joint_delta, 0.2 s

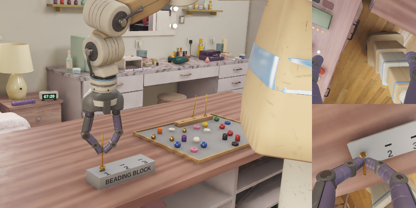R joints 92 -4 -120 64 -69 7 -62, 452 -124 90, 8 -13 -99, -75 -66 3, 0, tips 0 -8 146, 0 7 147. L joints 124 24 -122 79 -80 33 -131, 454 282 307, 0 0 -100, 0 -100 0, 126, tips 0 75 146, 0 -74 147. Torso joints 634. Base. Camera 55 604 410, 33 -91 -25, -93 -35 4

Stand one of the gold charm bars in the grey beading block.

R493498496493505498497500t500507497i500490495 B500500500
